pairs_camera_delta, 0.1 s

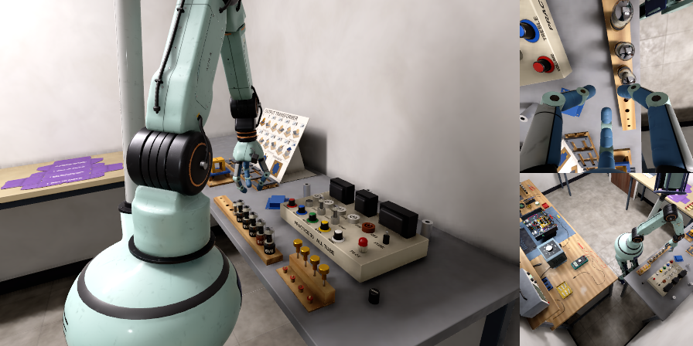R -29 41 986, 6 94 32, -96 -3 28, 37, tips 0 -27 147, 23 14 146, -23 13 147. Base. Camera 493, -5 -94 -33

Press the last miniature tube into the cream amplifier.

position x=-41 y=+12 z=+20 rotation rx=-0.1 ry=-4.9 rz=-1.2 grip=-1 thumb thumb_x=+0 thumb_y=+0 thumb_z=+0 index index_x=-1 index_y=+0 index_z=+1 middle middle_x=+0 middle_y=+0 middle_z=+0 | base forward=+0 left=+0 turn_left=+0.0
